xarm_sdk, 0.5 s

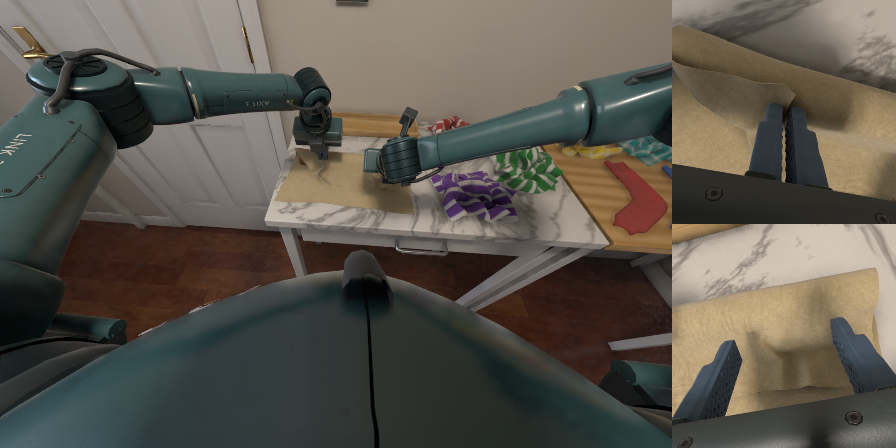R 566 -70 917, 76 0 -65, 1 -100 1, 70. L 613 94 895, 34 -1 -94, 1 -100 2, 5. Base. Head 6 54. Camera 102 7 1289, 58 6 -81, 10 -100 0
right.set_servo_cartesian([565.7, -69.6, 916.9, 179.5, -49.3, 0.9])
right.set_gripper_position(543)
left.set_servo_cartesian([612.8, 94.5, 894.6, 178.9, -20.1, 0.8])
left.set_gripper_position(39)
base.move(0.0, 0.0, 0.0)
head.move(5.6, 54.5)

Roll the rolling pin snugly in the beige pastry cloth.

right.set_servo_cartesian([565.7, -69.5, 916.8, 179.5, -49.3, 0.9])
left.set_servo_cartesian([611.3, 97.5, 898.9, 177.8, -19.7, 3.6])
left.set_gripper_position(21)
base.move(0.1, -0.1, 0.0)
head.move(5.7, 54.4)
